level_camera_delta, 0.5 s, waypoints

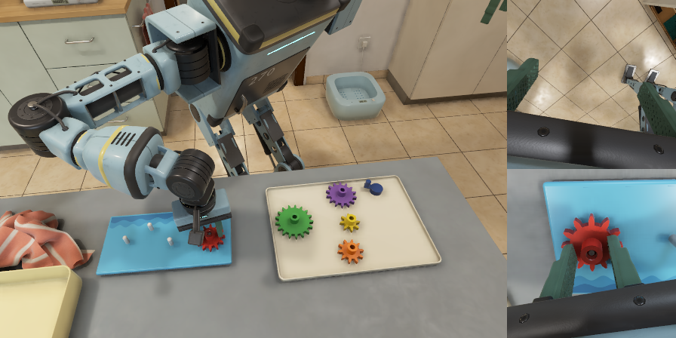R -120 632 358, 2 100 0, -96 2 -28, 35. L 689 409 939, 0 100 0, -76 0 -65, 110. Base. Camera 673, -2 75 66, 100 3 0

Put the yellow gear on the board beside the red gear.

R507476501500499500501 B500500500
